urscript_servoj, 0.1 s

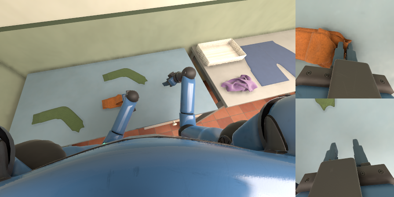R joints 7 8 111 24 -97 -43, 543 -186 915, 38 35 -85, 68 -73 0, 40. L joints -27 0 103 -27 -85 30, 494 118 822, 45 28 -85, 15 -96 -23, 10. Torso joints 676. Base. Camera 91 -6 1581, 44 -4 -89, -9 -100 0
servoj([0.1290, 0.1338, 1.9366, 0.4138, -1.6851, -0.7467]) # right
rq_move(146) # right
servoj([-0.4689, -0.0061, 1.8014, -0.4684, -1.4922, 0.5280]) # left
rq_move(227) # left
set_torso([0.676])
set_base([0.000, 0.000, 0.0000])

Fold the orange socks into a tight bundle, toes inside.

servoj([0.1270, 0.1358, 1.9353, 0.4126, -1.6856, -0.7451]) # right
servoj([-0.4692, -0.0012, 1.7817, -0.4797, -1.5021, 0.5306]) # left
rq_move(240) # left
set_base([0.000, 0.000, -0.0001])
